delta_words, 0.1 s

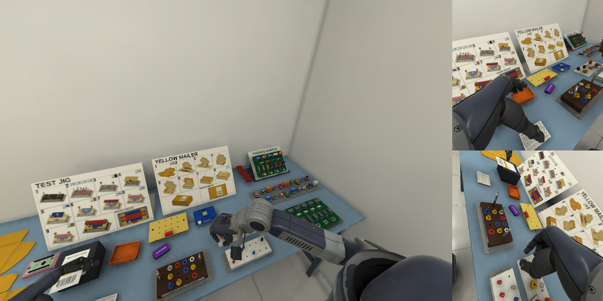R -18 576 296, -1 100 0, -91 -1 42, 5, tips 15 33 123, 16 61 125, 6 44 73, -10 41 65, -22 39 59. L -415 567 161, 53 83 19, 6 19 -98, 96, tips 15 12 123, 21 -106 124, 4 -106 125, -13 -107 122, -28 -104 102. Base. Camera 715, 0 53 85, 100 0 0

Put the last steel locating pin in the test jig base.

R right 45 down 18 away 16 cw 2 tipright 1 open 6t500496501i500504501m500500501r500500501l500500501 L right 0 tipaway 0 B500500500
